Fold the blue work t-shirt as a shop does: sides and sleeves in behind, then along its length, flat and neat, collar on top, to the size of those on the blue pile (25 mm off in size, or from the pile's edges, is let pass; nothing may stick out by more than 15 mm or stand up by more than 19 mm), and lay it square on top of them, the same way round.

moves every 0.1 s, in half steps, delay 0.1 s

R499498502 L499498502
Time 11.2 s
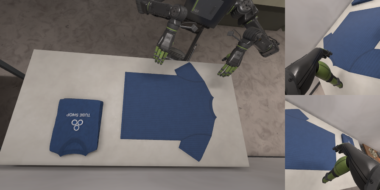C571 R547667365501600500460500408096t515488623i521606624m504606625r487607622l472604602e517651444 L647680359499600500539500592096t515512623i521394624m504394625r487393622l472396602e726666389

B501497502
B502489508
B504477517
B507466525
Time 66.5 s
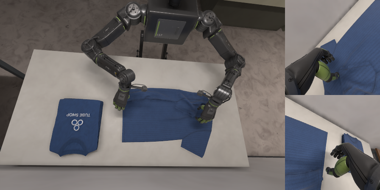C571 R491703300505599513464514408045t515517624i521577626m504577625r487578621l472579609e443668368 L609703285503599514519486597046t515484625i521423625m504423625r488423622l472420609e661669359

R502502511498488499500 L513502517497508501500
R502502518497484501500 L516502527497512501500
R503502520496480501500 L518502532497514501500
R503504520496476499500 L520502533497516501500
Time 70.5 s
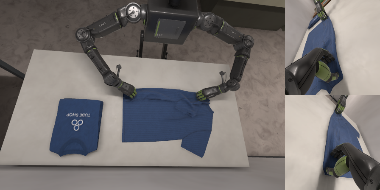C571 R497732329503600499596497473045t515517624i521577626m504576625r487578621l472579609e430673393 L635731327497600500598503519045t515483624i521423625m504423625r488423622l472420609e685668398

R500500519502502501500m501501501 L505500523i499499500
R500500519502502501500 L506500525t501500500
R501500522500502500500 L505500527
R500500523500504500500 L505500529t501501500
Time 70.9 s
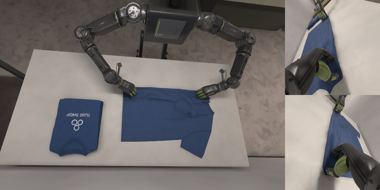C571 R497732332503600499596497472045t515517624i521577626m504577626r487578621l472579609e428671395 L636731332497600499598503519044t515482624i520423625m504424625r488423622l472420609e687664401

R498502523 L505500529
R498502523500502500500 L506500530i501500500m499500500
R500500523500502500500 L506500530t501501500
R500500523502502501500 L505500529
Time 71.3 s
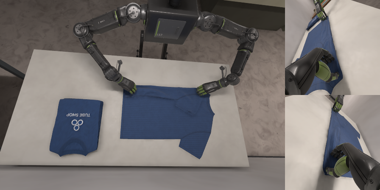C571 R497732337503600498595497470045t515517624i521577626m504577626r487578621l472579609e427669399 L638731338497600499598503519045t515483624i521423625m503424625r488423622l472420609e688660406

R499502521502504501500m500500499 L505500529
R500502519 L506500525t501501500
R500500519500502500500 L505500523m501499500
R500500517 L505500521
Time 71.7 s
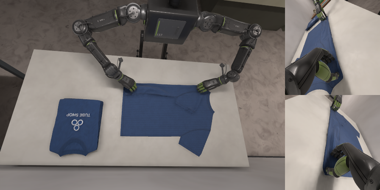C571 R497732341503600499595497468045t515517624i521577626m504577625r487578621l472579609e426668402 L639731343497600499598503519045t515483624i521423625m503423625r488423622l472420609e689655409

R500500513m500500501 L505500517i500501500
L501500509i500501501
hold
L499500502
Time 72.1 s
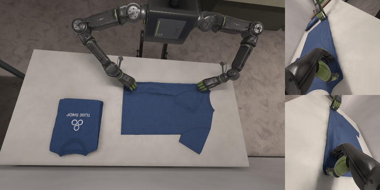C571 R497732342503600499595497468045t515517624i521577626m504577625r487578621l472579609e425667403 L639731345497600500598503519045t515483624i521423626m504423625r488423622l472420609e689653410

Rm499499500 Lt501501501
R499500502
R499500508500502500500 L501500504
R500500513 L501500509500502500500i500500499
R498500516m501499501 L502500513
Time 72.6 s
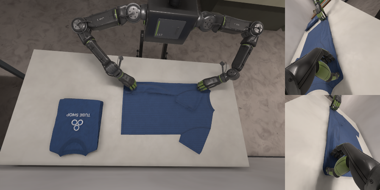C571 R497732344503600499594497467045t515517624i521577626m503577625r487578621l472579609e425666404 L639731346497600500598503518046t515484625i521424626m504423625r488423622l472420609e690653411

R500500519 L501500515
R501500522502502501500 L499500515
R500500523 L498500516500502500500t500500499
R500502525 L500500517
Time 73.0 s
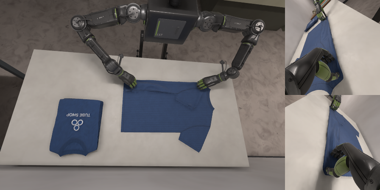C571 R497732348503600499594497466045t515517624i521577626m504577626r487578621l472579609e424664406 L639731349497600500598503518046t515484625i521423625m504423625r488423622l472420609e690650412

R499502527 L500500517500502500500
R501500528500502500500m500500499 L500500517
R501500526 L500500517
R500502525 L500500517500502500500m500501500
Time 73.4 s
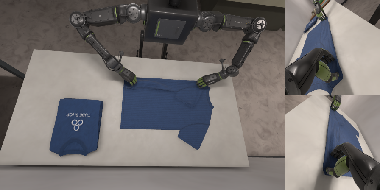C571 R498732353503600499594497465045t515517624i521577626m504577625r487578621l472579609e423661410 L640731353497600500599503517045t515483624i521423625m504423625r488423622l472420609e690647414

R500500523m501500500 L500500517
R499500521500502500500 L501500515
R499500521 L500500513
R500500517 L500500511500502500500t501500501
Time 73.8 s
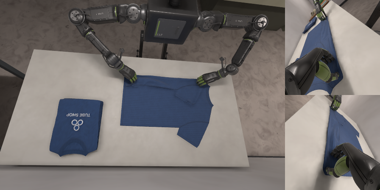C571 R498732358503600499593497464045t515517624i521577626m505577625r487578621l472579609e422658413 L640731356497600500599503516045t515483624i521423625m504423625r488423622l472420609e690645415

R500500513 L500500511i501500501
R499500508m500500501
L499500502
hold
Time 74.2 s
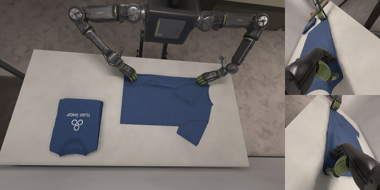C571 R498732360503600499593497464045t515517624i521577626m504577625r487578621l472579609e422657414 L640731357497600499599503515045t515483625i522423626m504423625r488423622l472420609e690643416

Rm499500500
Li500500499
R500494500500504500500t500505500i500497500m500498500r500493500l500494500 L500494500500498500500t500495499i499504499m500501500r500507500l500508500
R498484499500508500500t501516498i500492499m500495499 L498484499500496500500t500488498i499508499m500503500
R499474497500510500500t502526494i500486497m500492498l500495500 L499476497500496500500t501481496i499511498m500505499r500506500
R499468496500512500500t502523493i500487497m500492498r500496500l500496500 L499470496500494500500t501482496i500511498m500505499r500503500l500503500
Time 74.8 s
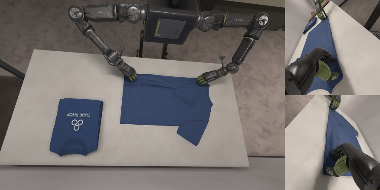C571 R498730360503600499592497461031t516527623i521571625m504574625r487572621l472574609e422655415 L640729358497600500599503517033t515475623i521429625m504425625r488429622l472428609e689641417

R499468496500514500500t499489502i500505501m500501501r500503500l500502500 L498470493500494500500t501492498i500506499m500504499r500504500l500503500
R499472496500514500500 L498472493500492500500t499514503i500492502m500498501r500496500l500496500e499492515
R499480496500512500500 L498480495500492500500
hold
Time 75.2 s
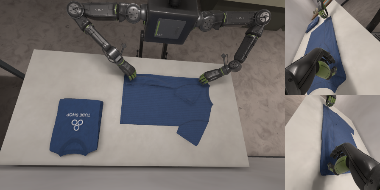C571 R498723359502600498587497451033t515524624i521572625m504572625r487573621l472575609e421653417 L640723356497600499597503522026t516471623i521432625m504428625r488429622l472427609e689639419

hold
R500494489500506500500t500499500 L496494486500496500500
R499490478500514500500 L493488472500490500500
R499488474500518500500 L490486463500488500500
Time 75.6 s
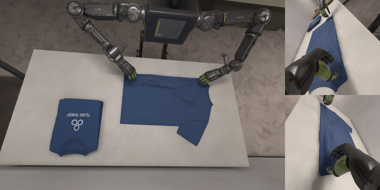C571 R497722358502600498585497447037t515521624i521573625m504573625r487574621l472575609e421653417 L639722354497600499597503525038t515479624i521427626m504426625r488426622l472425609e689640418

R497488471500518500500 L491486461500488500500
R499488468500520500500 L490486456500486500500
R497488465500522500500 L489484454500484500500
R498486463500524500500 L488484451500484500500
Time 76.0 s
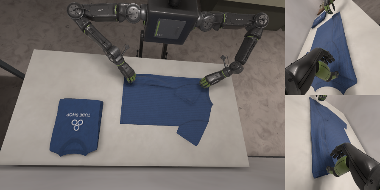C571 R497720351502600498576497435037t515521624i521573625m504573625r487574621l472575609e422656414 L637719345497600500594503535038t515479624i521427626m504426625r488426622l472425609e690646414

R498486463500526500500 L488484449498484499500
R497486461500526500500 L487486447497482501500
R498486459500526500500 L485486446499482502500
R498488459500528500500 L486486442500482500500
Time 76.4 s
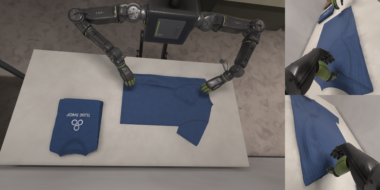C571 R497716341501600498560497420037t515521624i521573625m504573625r487574621l472575609e423660409 L634716332497600499587503548038t515479624i521427626m504426625r488426622l472425609e689655408

R496490456500530500500 L485486440500480500500
R497490454498530499500 L485488440498478499500
R499490455498532499500 L485490440498480499500
R499492455500532500500 L483492439500480500500
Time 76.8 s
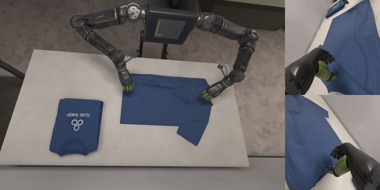C571 R496714331501600497539497408037t515521624i521573625m504573625r487574621l472575609e425666402 L631713318497600498579503561038t515479624i521427626m504426625r488426622l472425609e686664399

R497492454500532500500 L484492437500478500500
R498494453500532500500 L485494435498478499500
R498496453500532500500 L484494437498478499500
R497496454500534500500 L484496437498478499500
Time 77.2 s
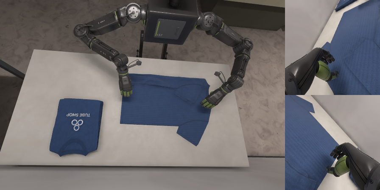C571 R495714322501600497518497402037t515521624i521573625m504573625r487574621l472575609e430673392 L627712306498600498569503572038t515479624i521427626m504426625r488426622l472425609e681671388

R497498454499534502500 L484498437498478499500
R497500454499534502500e532518452 L484500437498478499500e470512451
R497500454500536500500 L483502439498478499500
R497502454500536500500 L485502440497476501500
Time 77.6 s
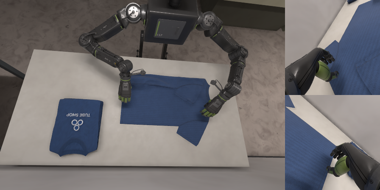C571 R495714311500600497492497400037t515521624i521573625m504573625r487574621l472575609e437677382 L624712291498600497556503583038t515479624i521427626m504426625r488426622l472425609e674675377

R497504454499534502500 L485504440499478502500
R496504456499534502500 L485506442500478500500
R498506457498534499500 L485508442498478499500
R498508459498532499500 L486508444498480499500
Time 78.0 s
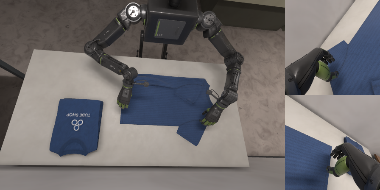C571 R494715301499600497465497406037t515521624i521573625m504573625r487574621l472575609e446681372 L621714277498600497541503591038t515479624i521427626m504426625r488426622l472425609e665678367

R498508459499530502500 L485508446498480499500
R498508459499530502500 L486510449498480499500
R499508461500530500500 L486512449498480499500
R497508465500530500500 L487512453498482499500
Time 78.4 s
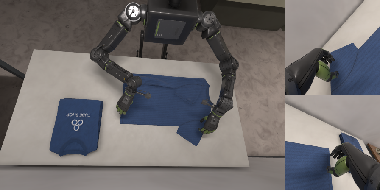C571 R493717291498600498444497417037t515521624i521573625m504573625r487574621l472575609e455684365 L618716265498600496527504596038t515479624i521427626m504426625r488426622l472425609e655679358

R497508465500528500500 L488512456498484499500
R497510467497526501500 L489512458498484499500
R498510470497524501500e535494474 L489512460498484499500
R499510472500522500500 L489512464498486499500
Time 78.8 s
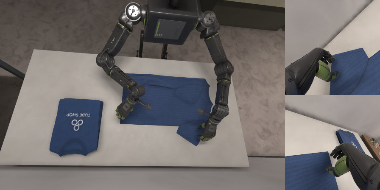C571 R493720283497600498428497431037t515521624i521573625m504573625r487574621l472575609e463684359 L615719254499600496514505599038t515479624i521427626m504426625r488426622l472425609e645678351

R498510476500520500500 L489510466498486499500
R497508478500518500500 L492510469500488500500
R497506480500516500500 L492508474500490500500
L496504488498494499500
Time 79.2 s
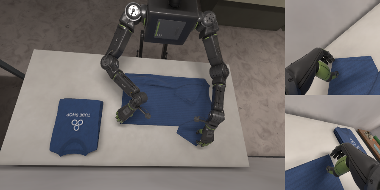C571 R492723277497600499418497442037t515521624i521573625m504573625r487574621l472575609e470683354 L613722246499600496504504600038t515479624i521427626m504426625r488426622l472425609e635676346

R500500500 L498500499
hold
hold
hold
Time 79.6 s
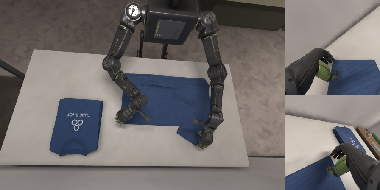C571 R492723277497600499417497444037t515521624i521573625m504573625r487574621l472575609e471683354 L613723245500600495503505600038t515479624i521427626m504426625r488426622l472425609e634676346

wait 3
L499496504
hold
hold
R499504502 L500504500
R501510503 L499512497
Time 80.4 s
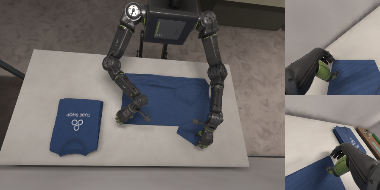C571 R492723277497600499417497444037t515521624i521573625m504573625r487574621l472575609e471683354 L613723245500600495503505600038t515479624i521427626m504426625r488426622l472425609e634676346

R501514504 L499514496502500501500
R499516504 L501516496503500499500
R499518504 L499516496
R501518503 L499516497
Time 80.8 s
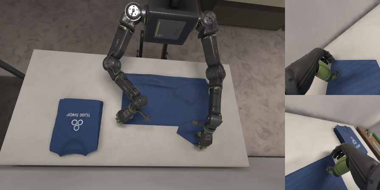C571 R492727277497600499417497444037t515521624i521573625m504573625r487574621l472575609e471685355 L613727243500600496503504600038t515479624i521427626m504426625r488426622l472425609e629675344

R501516503501502498500 L500514500500500500500
R501514503 L501514503
R501512503 L499510504
R499510502 L499510504
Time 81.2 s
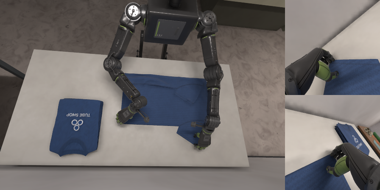C571 R492731277498600499417498445037t515521624i521573625m504573625r487574621l472575609e472686356 L613730242500600496503504600038t515480624i521427626m504426625r488426622l472425609e626675344

R499508502 L501512504
L501514504i501499500
R502502501
Lt502499500
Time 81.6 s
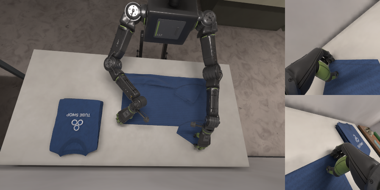C571 R492732277498600499417498445037t515521624i521573625m504573625r487574621l472575609e472687356 L612730242500600496503504600038t514480624i521427625m504426625r488426622l472425609e624674343

hold
hold
R502502501t500502500i500497500m500497500r500497500l500497500 L501512509t502497501i500503500m500504500r500504500l500504500
R504504501t500504500i500495500m500495500r500496500l500495500 L502510511t501495500i500505500m500505500r500505500l500505500
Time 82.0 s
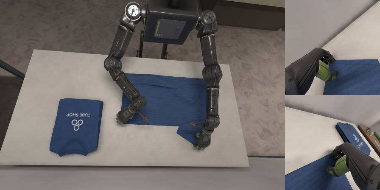C571 R492733277498600499417498445036t514521624i521573625m504572625r487573621l472575609e472687356 L612730242500600496503504600037t514479624i521427625m504427625r488427622l472426609e625675343

R507504505m500495500r500496500 L502508511m500505500r500505500l500505500
R506506506t501504500i500495500m500495500r500496500l500495500 L502508511t501496500i500505500m500505500r500505500l500505500
R504506506t501503500i500495500m500495500r500496500l500495500 L500506511i500505500m500505500r500505500l500505500
R504506506t501503500i500495500m500495500r500496500l501495500 L500506511t501497500i500505500m500505500r500505500l500505500
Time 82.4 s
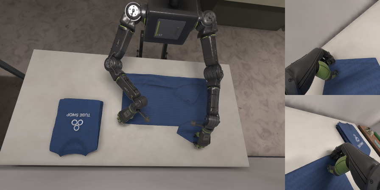C571 R493733278498600499417498445025t514526624i521566625m504566625r487568621l472568609e473687356 L612730244500600496503504600025t514474624i521434625m504434625r488434622l472433609e628677345

R504506506t501497501i500495500m500495500r500496500l501494500 L501506509t501497500i500505500m500505500r500505500l501505500
R504506508i500495500m500495500r500496500l500494500 L501506509t501497501i500505500m500505500r500505500l501506500
R506506508i500495500m500495500r500496500l500495500 L500506511t501497501i500505500m500505500r500505500l500505500
R506506506i500495500m500495500r500496500l500494500 L502506511t501496500i500506500m500505500r500505500l500505500
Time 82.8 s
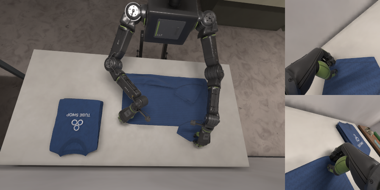C571 R494733278498600499417498445018t514527624i521560625m504559625r487563621l472561609e473688356 L612730245500600496503504600015t514470624i521440626m504440625r488440622l473439609e630678346

R506506506i500495500m500495500r500496500l500494500 L502506511t501495500i500506500m500505500r500505500l500505500
R506506508i500495500m500495500r500496500l500494500 L502506511t501495500i500506500m500505500r500505500l500505500
R506506508i500494500m500495500r500496500l500494500 L500506511t501495500i500506500m500505500r500505500l500505500
R504506506i500494500m500495500r500496500l500494500 L500506511t500495500i500506500m500506500r500506500l500505500
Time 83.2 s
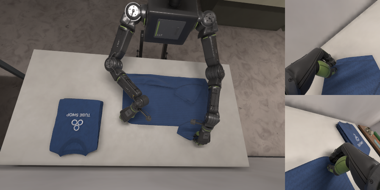C571 R495733279498600499417498445012t515527624i521554626m504553625r487558621l472553610e473688356 L613730246500600496503504600003t515465624i521447626m504446626r488446622l472446609e633679347

R502506505i500494499m500495500r500495500 Lt500495500i500507499m500506500r500506500l500506500
Ri500495498m500495500r500495500 Lt500494500m500506500r500505500
R501506504t501506500i500497499m500499500r500492500 Lt500493499
Rt501513498i499495499m500499499 L502508505t501491497i499505498m500503498
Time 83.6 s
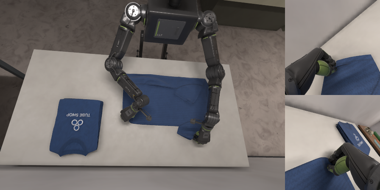C571 R496733279498600499417498445006t515527624i521547624m504548625r487551622l472549610e473688356 L612730246500600496503504600000t514463626i522450626m504451627r488453622l472451609e633679347

Rt502519495i499493497m501498498 Lt502484495i498509497m500505497
Rt502518495i499491496m501496498 Lt503478492i498512495m500506496
Ri499491496 Lt503479492
Rt502517495m500496499 Li499512495m501506497
hold
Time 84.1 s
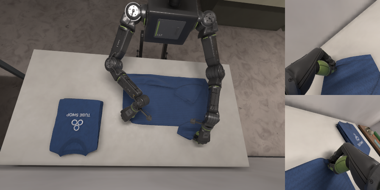C571 R496733279498600499417498445000t515532624i520547624m504546624r487547621l472549610e473688356 L612730247500600496503504600000t514462625i521450626m503451626r488453622l472452609e633679347

L502506505
R499502504499498502500 L502500505
R499496504499496502500 L502492507
R499492504499496502500 L502482507498500499500
R498486506497496503500 L501474509496500501500e521494505
